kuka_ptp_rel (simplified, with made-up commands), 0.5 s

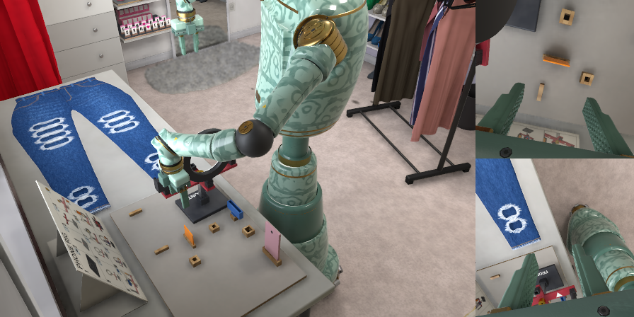R joints 99 72 -101 127 123 -104 -20, 339 -311 460, 0 0 -100, -96 -29 0, 41. L joints 58 39 -84 81 95 -86 92, 447 244 226, -5 -3 -100, -41 91 0, 69. Torso joints 536. Base. Camera 427 1258 1144, -13 -78 -61, -98 18 -2

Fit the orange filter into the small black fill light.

R: PTP_REL {A1 0.04, A2 0.01, A3 -0.01, A4 0.14, A5 0.00, A6 -0.03, A7 0.14}
L: PTP_REL {A1 -8.64, A2 -11.14, A3 1.85, A4 -24.56, A5 -2.48, A6 10.91, A7 -18.33}
L: GRIP(74.7)
